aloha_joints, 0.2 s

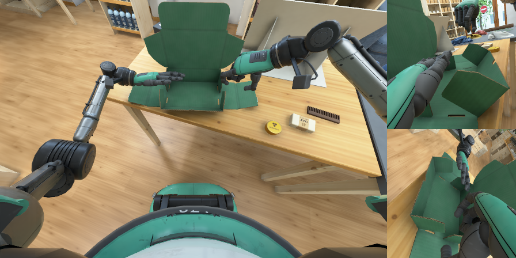R joints 52 57 -36 116 86 -67 -36, 496 -145 126, 16 5 -98, 25 96 9, 34, tips 16 13 109, 15 80 110, 6 44 74, -10 40 66, -21 39 60. L joints 46 20 -14 63 97 -90 -60, 542 112 30, -30 -60 -75, -35 80 -50, 28, tips 55 -104 74, 26 -141 100, 4 -153 102, -17 -145 97, -40 -126 81. Torso joints 159. Base. Head 0 50. Camera 170 -1 458, 45 0 -89, 0 -100 0
[0.805, 0.357, -0.250, 1.096, 1.701, -1.565, -1.045, 0.29, 0.055, -0.104, 0.074, 0.026, -0.141, 0.100, 0.004, -0.153, 0.102, -0.017, -0.145, 0.097, -0.040, -0.126, 0.081, 0.901, 0.987, -0.626, 2.017, 1.500, -1.171, -0.631, 0.35, 0.016, 0.013, 0.109, 0.015, 0.080, 0.110, 0.006, 0.044, 0.074, -0.010, 0.040, 0.066, -0.021, 0.039, 0.060, 0.159, 0.000, 0.000, 0.000, -0.002, 0.873]

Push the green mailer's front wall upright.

[0.828, 0.343, -0.268, 1.019, 1.695, -1.586, -1.017, 0.29, 0.055, -0.105, 0.075, 0.026, -0.144, 0.097, 0.004, -0.153, 0.102, -0.017, -0.145, 0.097, -0.046, -0.119, 0.089, 0.908, 0.979, -0.630, 2.006, 1.498, -1.176, -0.633, 0.35, 0.015, 0.013, 0.109, 0.016, 0.081, 0.111, 0.006, 0.044, 0.074, -0.010, 0.040, 0.065, -0.021, 0.039, 0.060, 0.158, 0.000, 0.000, 0.000, 0.001, 0.873]
